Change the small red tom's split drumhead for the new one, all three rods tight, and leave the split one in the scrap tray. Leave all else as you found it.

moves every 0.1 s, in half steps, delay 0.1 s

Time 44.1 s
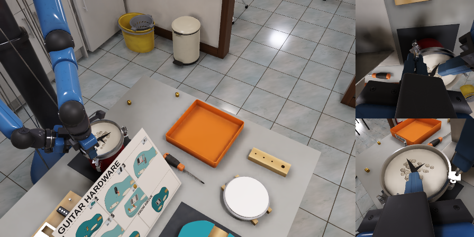C552 R412740416586544527530500405000e304695451 L418734394500600500418500557008e392669469

L499502498501386502500
L499502498500386500500
L497500499500386500500
L497500499501386502500
L498500501499386503500
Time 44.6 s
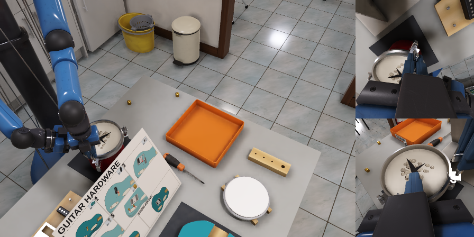C552 R412740416586544527530500405000e304695451 L418734394501600500417501445008e392669469

L498500501499386503500
L497500499501386502500
L497500499501386502500
L497500499501386502500
L497500499499386503500
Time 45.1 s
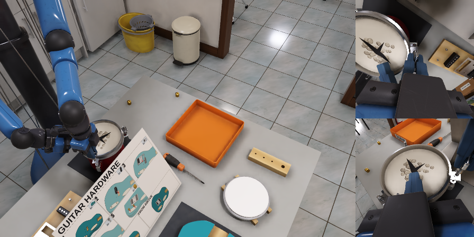C552 R412740416586544527530500405000e304695451 L418734394501600500510500400008e392669469

L497500499499386503500
L497500499500386500500
L497500499500386500500
L499500498501386502500
L499500498499386503500
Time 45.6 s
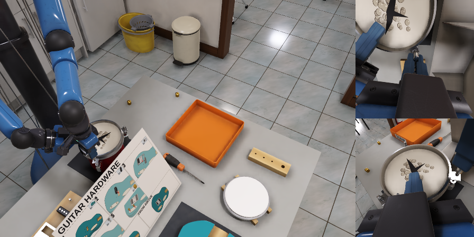C552 R412740416586544527530500405000e304695451 L418734394501600500593499462008e392669469

L499500498498394501500
L499492498500434500500
L499486498501484502500
L499488498501540502500
L499494498500584500500
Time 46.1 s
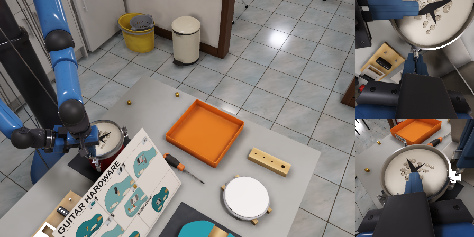C552 R412740416586544527530500405000e304695451 L418732394500600500600500506008e392669469

L502498499500602500500
L502502499500606500500
L502502499500606500500
L502500499500606500500
L502500499500604500500
